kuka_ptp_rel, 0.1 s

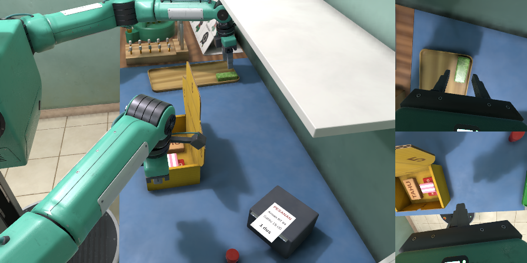R joints 113 68 -103 124 -73 84 -125, 461 -291 136, 1 17 -99, -2 -99 -17, 0. L joints 90 31 -84 55 83 -88 25, 801 313 81, 13 1 -99, 2 -100 -1, 54. Torso joints 502. Base. Camera 448 -800 706, 16 74 -65, 98 -20 1

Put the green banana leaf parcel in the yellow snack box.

L: PTP_REL {A1 -0.72, A2 -0.06, A3 -0.05, A4 -0.03, A5 -0.26, A6 0.64, A7 0.05}
